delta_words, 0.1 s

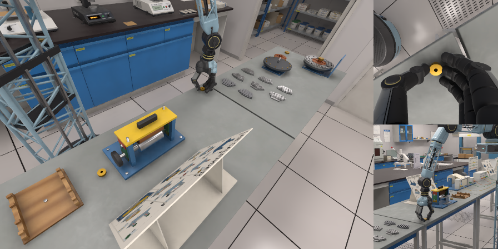R 151 602 905, 0 100 0, 98 0 18, 25, tips 0 -25 175, 30 19 177, 0 23 178, -30 20 177. Camera 626, 7 71 70, 100 -9 0

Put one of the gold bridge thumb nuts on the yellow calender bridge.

R right 0 tipaway 0 close 17t500523491i500489497m500486495r500489497
